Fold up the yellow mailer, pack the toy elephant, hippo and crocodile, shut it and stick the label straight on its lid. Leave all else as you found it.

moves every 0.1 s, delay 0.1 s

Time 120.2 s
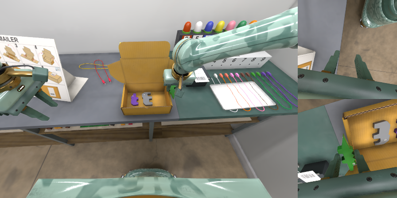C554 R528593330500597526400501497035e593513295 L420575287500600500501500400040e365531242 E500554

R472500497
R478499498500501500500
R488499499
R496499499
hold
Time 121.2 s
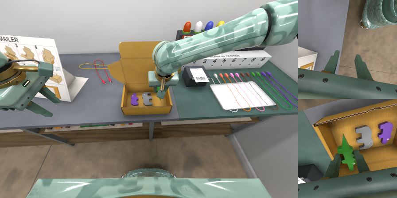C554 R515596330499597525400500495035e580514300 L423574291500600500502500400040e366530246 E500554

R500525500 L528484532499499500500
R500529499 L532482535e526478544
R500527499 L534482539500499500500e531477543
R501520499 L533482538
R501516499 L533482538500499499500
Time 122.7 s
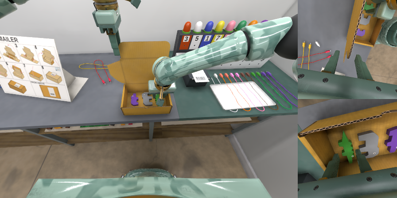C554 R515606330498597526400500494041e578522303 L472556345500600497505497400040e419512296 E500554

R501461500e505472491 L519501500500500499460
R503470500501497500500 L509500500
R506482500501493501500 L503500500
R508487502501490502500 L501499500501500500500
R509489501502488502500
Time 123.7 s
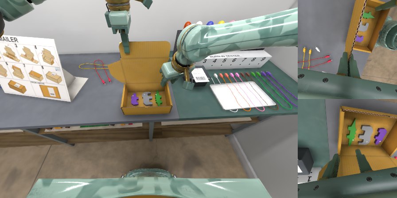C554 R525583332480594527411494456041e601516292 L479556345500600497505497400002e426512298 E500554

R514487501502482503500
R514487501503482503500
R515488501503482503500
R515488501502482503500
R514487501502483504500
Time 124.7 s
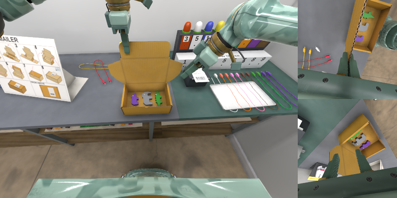C554 R540571333455588515456493411041e619525280 L479556345500600497505497400002e426512298 E500554

R513489500502484503500
R511490500502485503500
R508493501502487502500e501500499
R505495501502490502500e499500501
R504495502502491502500e498499502
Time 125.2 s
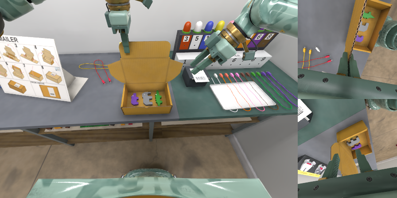C554 R546566333448585504483495402041e622527278 L479556345500600497505497400002e426512298 E500554

R504495507501492502500e495500506
R503494514501492503500
R499495524501492504500
R494497530501492505500
R491502528501493504500
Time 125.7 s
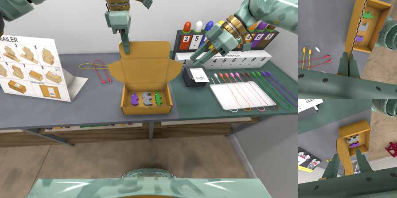C554 R547563341443582497499496400041e618528282 L479556345500600497505497400002e426512298 E500554

R490506522501495503500
R487512512501497502500
R483519503
R481524499
R481524497
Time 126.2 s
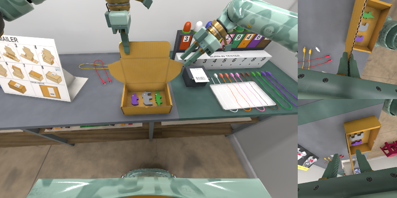C554 R540570349440580494506497400041e608532291 L479556345500600497505497400002e426512298 E500554

R485519498e496506502
R490513498
R494507498
hold
hold
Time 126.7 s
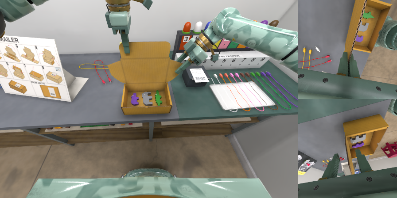C554 R534579349440580494506497400041e606536293 L479557346500600497505497400002e426512298 E500554

R500499500500500500460
hold
R500499499
hold
hold
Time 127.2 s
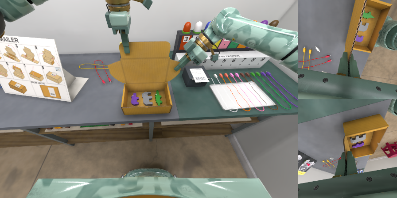C554 R534579349440580494506497400002e606536293 L479557346500600497506497400002e426512298 E500554

hold
L500499498504500500500
L500499497508500501500
L500499496512500501500
L500500495515500501500
L499500495517501501500
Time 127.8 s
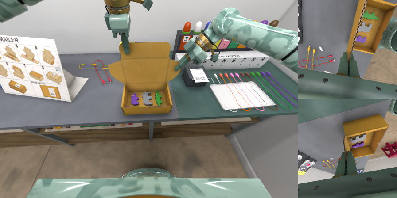C554 R534579349440580494506497400002e606536293 L479557345500600509506509401002e422511297 E500554

L499500495518501501500
L500501495519501501500
L500501495520500501500
L500501495519500501500
L500502495519500501500
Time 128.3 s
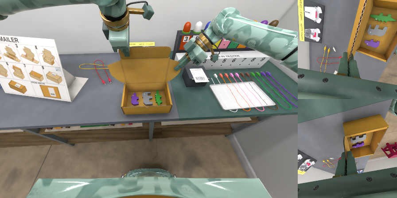C554 R534579349440580495506498400002e606536292 L479557342498591542506542410002e413511294 E500554

L500502495520501501500
L500503496520501501500
L500503496519500501500
L499503497519500502500
L499504497519500502500
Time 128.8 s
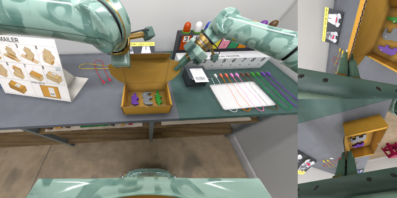C554 R534579349440580495506498400002e606536293 L479559340496569572504572431002e410512293 E500554

L499504497519500501500
L499504497519500501500
L500504498519499502500
L500505499519499502500
L499505499519499501500
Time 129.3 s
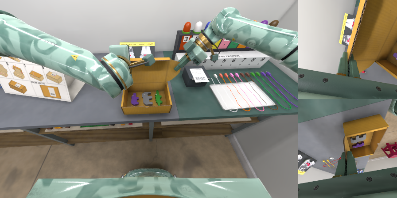C554 R534579349440580494506498400002e606536293 L479561339495538592503592462002e414516296 E500554

R500499499500500500500 L498504499518499501500
L499504500517499501500
L499504500517499501500
L498503500515499501528
L494498500506499501500
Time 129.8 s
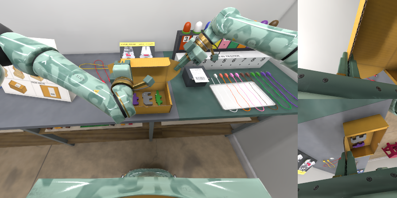C554 R533579349440580495506498400002e606536293 L479563338495504600501600496002e420528301 E500554

L489494500495499500540
L481488499487499500530
L473486498483500500500e469452478
R500499499 L466488498481500499500
L464493500482500499480
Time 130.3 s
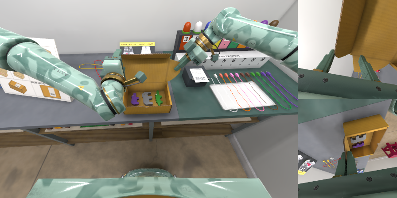C554 R534579349440580495506498400002e606536292 L471559338494514599500599486060e412517296 E500554

L477498500487501498500
L490500499491502497500
L495502498491502496500
L494504498490503495500
L492505497487504494500
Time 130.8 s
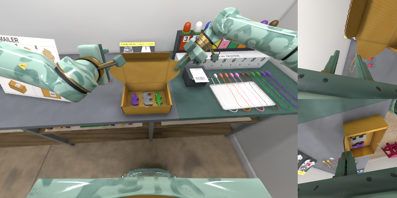C554 R534579349440580494506497400002e606536292 L460558338498537593504593463040e394510282 E500554

L491504497485505493500
L492504497485505492500
L492504497485505492500e480502477
L493504496486505493500
L494503497488504493500
